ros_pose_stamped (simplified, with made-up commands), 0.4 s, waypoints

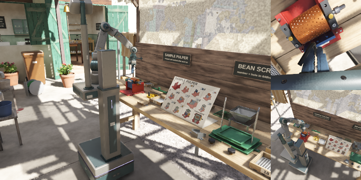R 32 -374 222, -3 9 -100, -92 39 6, 4. Base. Camera -1582 695 652, 78 -54 -31, -57 -82 0
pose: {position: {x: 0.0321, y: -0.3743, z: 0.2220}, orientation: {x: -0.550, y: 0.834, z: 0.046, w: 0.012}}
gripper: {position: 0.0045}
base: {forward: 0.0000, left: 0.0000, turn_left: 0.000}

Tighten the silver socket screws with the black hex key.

pose: {position: {x: 0.0063, y: -0.3746, z: 0.2228}, orientation: {x: -0.787, y: 0.604, z: -0.093, w: 0.078}}
gripper: {position: 0.0000}
